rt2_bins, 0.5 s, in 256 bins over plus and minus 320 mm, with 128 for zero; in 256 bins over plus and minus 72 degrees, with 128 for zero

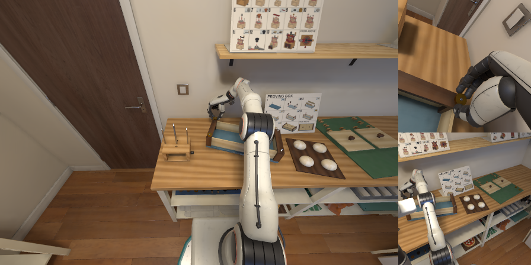R 818 36 1009, 0 0 -100, 46 89 0, 23, tips 21 43 176, 34 88 178, 8 87 178, -14 57 93, -30 55 85. Base. Head 0 44. Camera 25 156 1615, 72 0 -70, 0 -100 0

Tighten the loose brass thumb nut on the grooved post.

0 128 128 128 128 128 129 247 129 134 126 127 125 127 128 125 127 128 128 127 128 128 127 128 128 128 128 128
